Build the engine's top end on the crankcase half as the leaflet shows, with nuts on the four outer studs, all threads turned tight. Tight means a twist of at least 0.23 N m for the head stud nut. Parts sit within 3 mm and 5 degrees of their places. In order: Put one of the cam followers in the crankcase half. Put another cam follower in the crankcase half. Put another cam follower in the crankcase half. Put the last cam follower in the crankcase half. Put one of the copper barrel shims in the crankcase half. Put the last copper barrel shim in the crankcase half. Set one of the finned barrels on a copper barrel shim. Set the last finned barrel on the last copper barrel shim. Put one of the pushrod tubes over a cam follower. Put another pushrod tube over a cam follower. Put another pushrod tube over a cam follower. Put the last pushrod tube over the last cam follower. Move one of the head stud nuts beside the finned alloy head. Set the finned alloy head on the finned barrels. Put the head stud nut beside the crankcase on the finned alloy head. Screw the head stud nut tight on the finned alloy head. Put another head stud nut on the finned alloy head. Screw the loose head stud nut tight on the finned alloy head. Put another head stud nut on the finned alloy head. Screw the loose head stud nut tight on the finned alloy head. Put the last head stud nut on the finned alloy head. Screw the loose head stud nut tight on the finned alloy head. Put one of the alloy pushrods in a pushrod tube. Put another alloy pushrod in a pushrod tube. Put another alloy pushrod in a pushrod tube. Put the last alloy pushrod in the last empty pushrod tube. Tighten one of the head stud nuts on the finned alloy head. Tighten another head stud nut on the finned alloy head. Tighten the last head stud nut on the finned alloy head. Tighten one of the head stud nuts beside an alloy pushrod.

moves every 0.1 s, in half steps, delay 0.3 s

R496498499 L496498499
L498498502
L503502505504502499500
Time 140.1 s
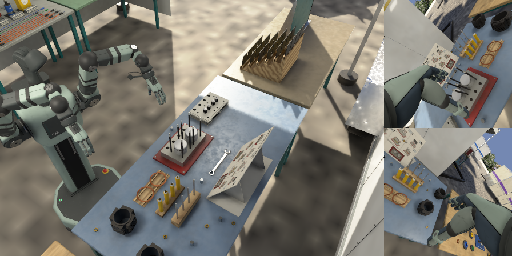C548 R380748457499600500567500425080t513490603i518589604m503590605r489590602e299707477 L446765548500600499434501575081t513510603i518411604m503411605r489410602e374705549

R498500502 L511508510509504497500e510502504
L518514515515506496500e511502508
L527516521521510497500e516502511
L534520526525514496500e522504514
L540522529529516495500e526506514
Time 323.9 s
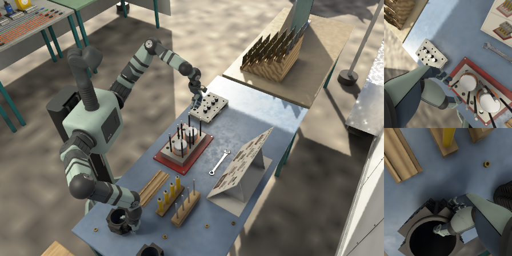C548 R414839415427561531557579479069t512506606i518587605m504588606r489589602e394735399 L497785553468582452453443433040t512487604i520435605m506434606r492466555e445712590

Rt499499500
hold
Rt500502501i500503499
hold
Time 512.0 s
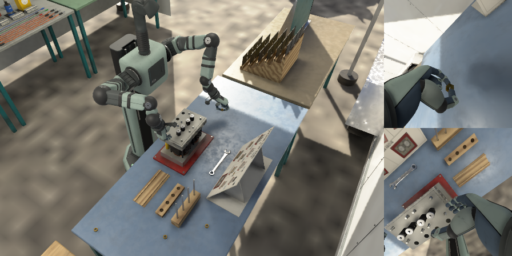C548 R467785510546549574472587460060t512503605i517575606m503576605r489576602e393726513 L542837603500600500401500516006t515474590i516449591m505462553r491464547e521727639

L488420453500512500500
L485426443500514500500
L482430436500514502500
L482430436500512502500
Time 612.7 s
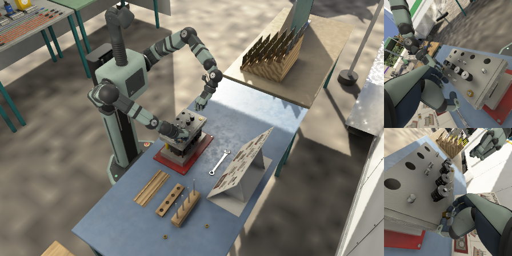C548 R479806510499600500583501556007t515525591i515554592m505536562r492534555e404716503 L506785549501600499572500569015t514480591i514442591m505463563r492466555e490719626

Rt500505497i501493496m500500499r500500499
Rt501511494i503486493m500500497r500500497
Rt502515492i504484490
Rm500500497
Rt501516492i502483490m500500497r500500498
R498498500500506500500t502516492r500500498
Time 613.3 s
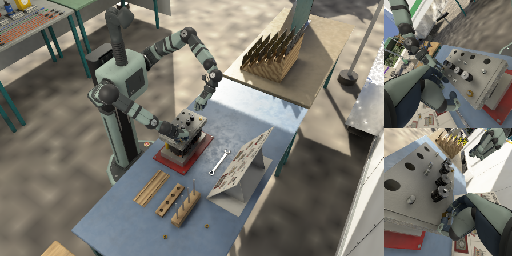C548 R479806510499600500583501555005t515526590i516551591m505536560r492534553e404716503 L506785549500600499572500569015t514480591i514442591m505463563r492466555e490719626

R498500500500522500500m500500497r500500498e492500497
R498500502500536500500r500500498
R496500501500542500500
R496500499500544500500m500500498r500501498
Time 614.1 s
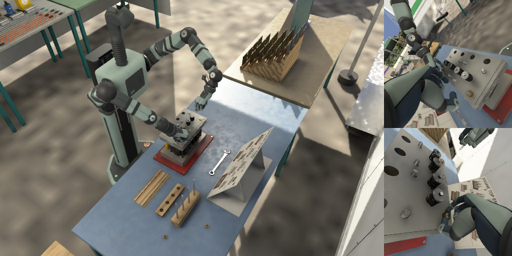C548 R479806510499600501597501522005t513526590i516551592m505537555r492534549e401713505 L506785549500600499572500569015t514480591i514442591m505463563r492466555e490719626

R498500500500522500500
hold
hold
Rt503511495i501488494
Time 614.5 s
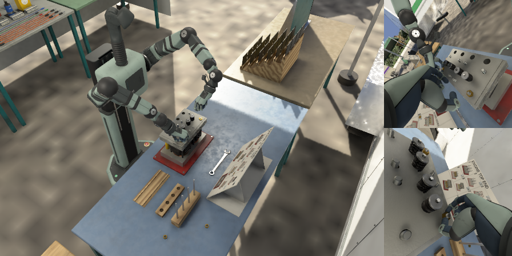C548 R479806510499600501600501494005t513526590i516551592m505537553r492536548e403710509 L506785549500600499572500569015t514480591i514442591m505463563r492466555e490719626

Rt501503499i500497499
Rt500499500i500501500
hold
Rt500499500i500501500
Rt500499500i500501500
Rt499496500i500504500
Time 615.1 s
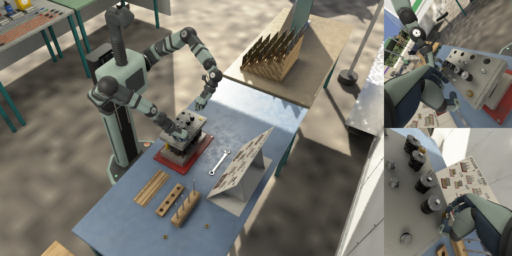C548 R479807510499600501600501492007t513525590i516552592m505537553r492536548e403710509 L506785549500600499572500569015t514480591i514442591m505463563r492466555e490719626

Rt500493500i499507500m500499503r500499503
Rt501495500i499508499m500500505r500499504
Rt502499500i498506499m500500505r500499505
Ri498503500m500500505r500499505
Ri499499500m500500504
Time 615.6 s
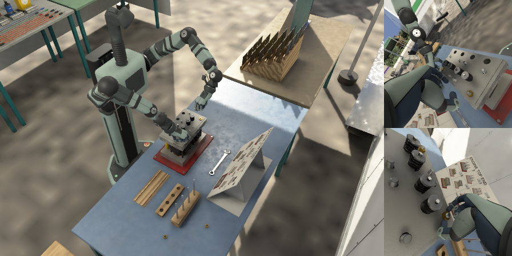C548 R479807510499600501600501492016t512519590i516558592m505537556r492535550e403710509 L506785549500600499572500569015t514480591i514442591m505463563r492466555e490719626

Ri500497500m500500503
Rm500500502r500500501
hold
R498498502500488500500
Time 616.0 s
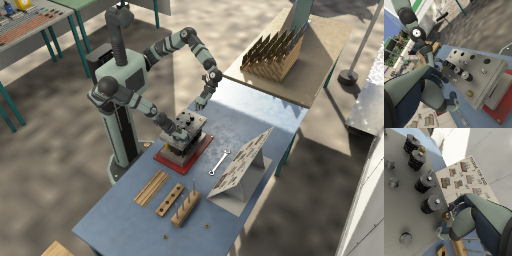C548 R479807510499600501600501492016t514520590i514560591m505537561r492534555e403710509 L506785549500600499572500569015t514480591i514442591m505463563r492466555e490719626

R498500502500456500500
R498500502500426500500
R498498500500414500500
R498498500500412500500
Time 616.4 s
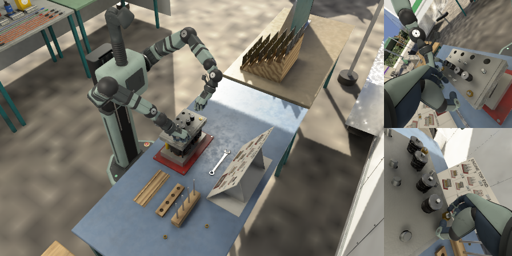C548 R479807510499600500600501508015t514520590i514558591m505537562r492534555e402712507 L506785549500600499572500569015t514480591i514442591m505463563r492466555e490719626

R498500502500412500500
R498500502500414500500
R499498504500414500500
R499498504500424500500t500501500i500498501
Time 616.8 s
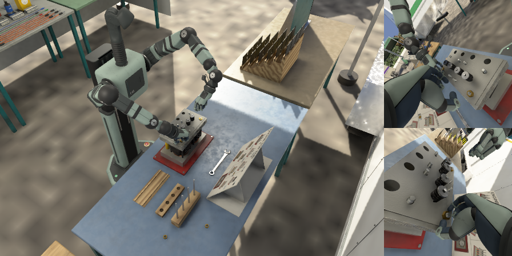C548 R479807510499600500573501568015t514520590i514558591m505537562r492534555e405718502 L505785548501600499572500569015t514480591i514442591m505463563r492466555e490719626

R498500502502458500500t500504500i500496501
Ri500495500
Rt501504500i501495500
Ri501495500
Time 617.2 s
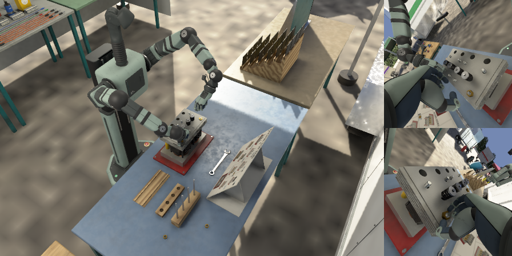C548 R480806510500600500530500595013t514521590i514557592m505537562r492534555e414726502 L506785549500600499572500569015t514480591i514442591m505463563r492466555e490719626

Rt500502500i500499500
Rt500502500i500501500
Rt500502499i501496498
Rt501508496i502489495m500500498r500500498
Rt501514493i503483491m500500497
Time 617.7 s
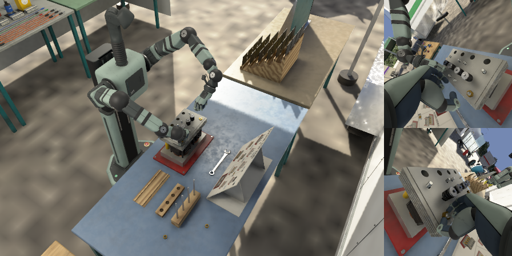C548 R479806510499600501530500595007t515526591i515553592m505537562r492534555e414726502 L506785549500600499572500569015t514480591i514442591m505463563r492466555e490719626

Rt501514492i503483490r500500497
Rt501516491i503483490m500500497
R498498502500510500500t502516491r500500498
R498498502500542500500m500500497r500500498
R496498499498572500500r500500498
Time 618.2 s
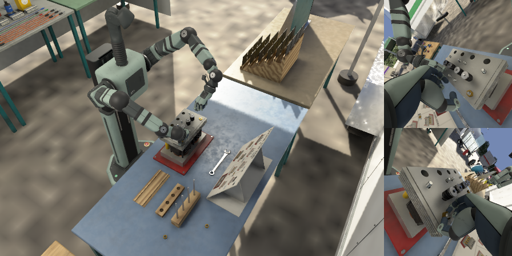C548 R479806510499600500531500595005t514526590i515551591m505537559r492534552e414726502 L506785549500600499572500569015t514480591i514442591m505463563r492466555e490719626

R496498499498584500500e454466494
R498498500500586500500t505516491m500500498r500500498
R498500498500586500500
R498500498500586500500
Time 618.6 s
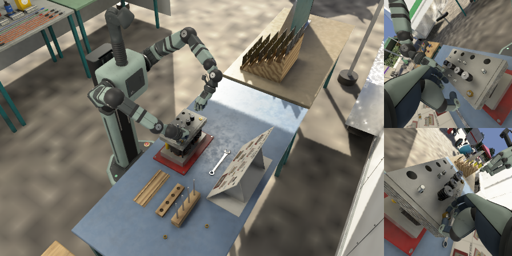C548 R479806511499600500570501572005t511526590i516551592m505537556r492534550e406719502 L505785549500600499572500569015t514480591i514442591m505463563r492466555e490719626

R498500498500586500500t507517491m500501498r500501499
R498500500498586500500
R498500500498586500500
R498500500500576500500
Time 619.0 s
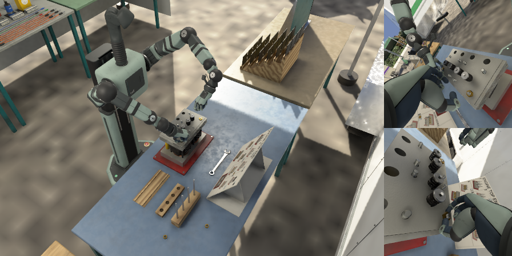C548 R479807511499600501599501514006t511526590i516551592m505537554r492534548e402712505 L506785549500600499572500569015t514480591i514442591m505463563r492466555e490719626

R496500499500544500500t509517490r500501499
R496500497
hold
hold
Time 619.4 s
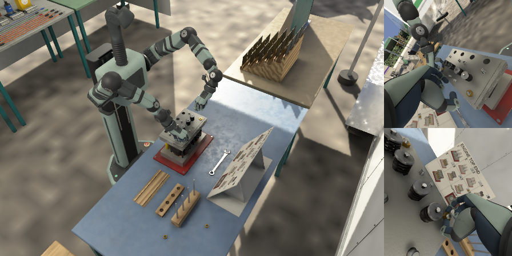C548 R479807511499600500593501464006t509526590i516551592m505538553r492535548e407708515 L506785549500600499572500569015t514480591i514442591m505463563r492466555e490719625

Rt504512494i501489494
Rt500503499i500497499
Rt499500500i500501500
Rt499499500
Rt499499500i500502500
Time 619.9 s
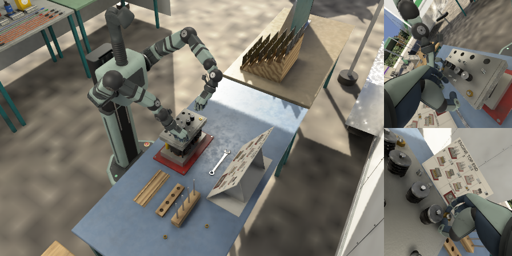C548 R479807511499600500593501463007t513525591i517551592m505538553r492536547e407708515 L506785549500600499572500569015t514480591i514442591m505463563r492466555e490719626

Rt499498500
Rt498496500i499504500
Rt499494501i499507500m500499503r500499503
Rt501496500i499507500m500500505r500499504
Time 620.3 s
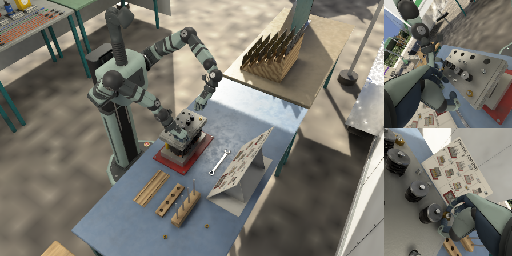C548 R479807510499600500593501463009t513524591i517553592m505538553r492536547e407708515 L506785549500600499572500569015t514480591i514442591m505463563r492466555e490719626

Ri498506500m500500505r500499505
Rt503499499m500500505r500499505
Rt502500500i498502500m500499504r500499504
R498498502t501501500i499498500m500499503
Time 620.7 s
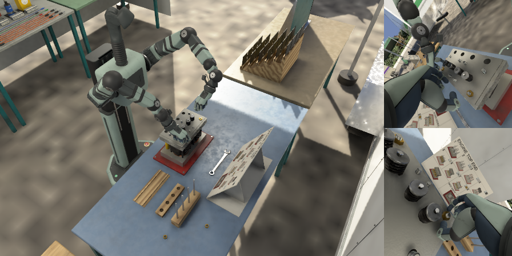C548 R479807510499600500593501463017t512519591i515560591m505537557r492535551e407708515 L506785549500600499572500569015t514480591i514442591m505463563r492466555e490719626

Ri500497500m500500502
Rt500502500r500500501
R498492502m500500501
R498470502
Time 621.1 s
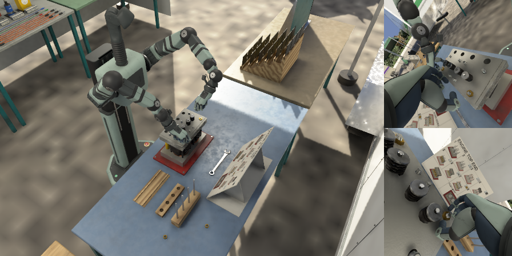C548 R479807510499600500593501463016t514519591i514560592m505537562r492534555e407708515 L506785549500600499572500569015t514480591i514442591m505463563r492466555e490719626

R496454497500502500500
R488460484500504498500t500501499i500498499
R479478466500506498500t500499500i500499500
R465506439500512500500t500499500i500501500
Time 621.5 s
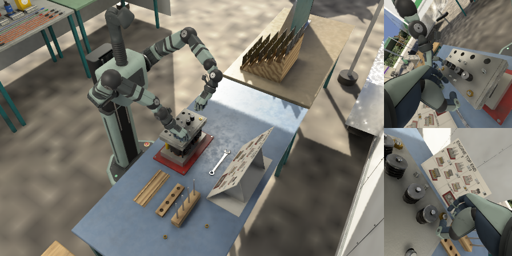C548 R479801510499600500593501463014t514521591i514559592m505537562r492534555e404705517 L506785549500600499572500569015t514480591i514442591m505463563r492466555e490719626

R455528419500516500500t500500501i500500501
R450536413500516500500
R450534413500516500500
R451532415500518500500
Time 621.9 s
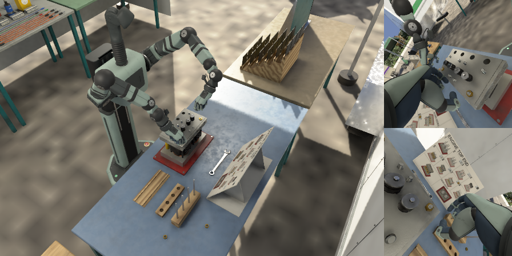C548 R472802498500600501589501455014t514521591i514558592m505537562r492534555e398706511 L506785549500600499572500569015t514480591i514442591m505463563r492466555e490719626

R451534417498518500500t500500499
R451534417498516500500
R451534415500516500500e474536459
R451534415500516500500e476538460
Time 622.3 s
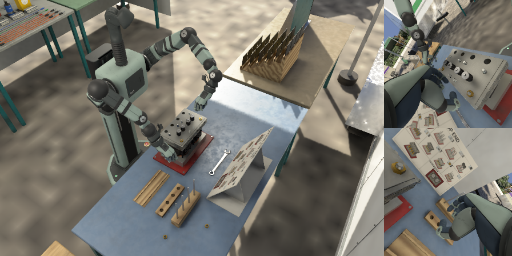C548 R462810478500600501583501444013t514521591i514558592m505537562r492534555e392711502 L505785549501600499572500569015t514480591i514442591m505463563r492466555e490719626

R449534415498518500500e481538466
R451534415498518500500
R453532417500516500500
R453532417500516500500
